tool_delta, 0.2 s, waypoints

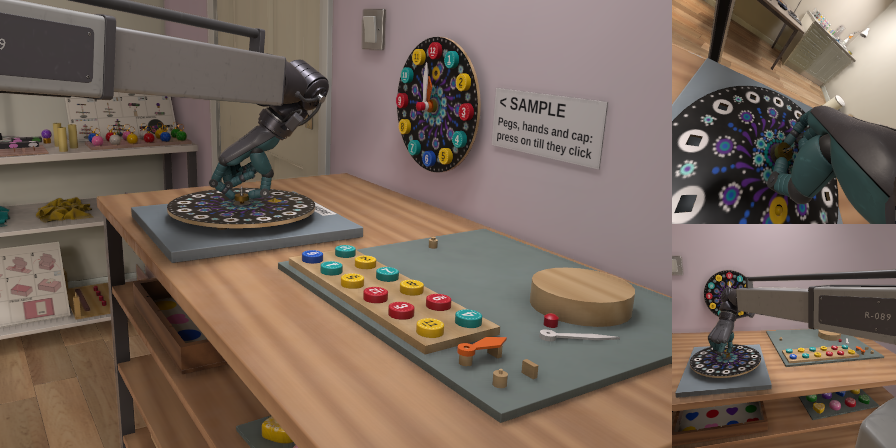R -159 302 1193, 3 100 -1, -100 3 -4, 4, tips 18 30 104, 18 66 105, 7 33 70, -8 29 64, -17 31 57. Base. Camera 350, 1 27 96, 100 -2 0

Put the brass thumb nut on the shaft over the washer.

R500500503496500511496t501510495i501492497m500500500r500500499l501500501 B500500500
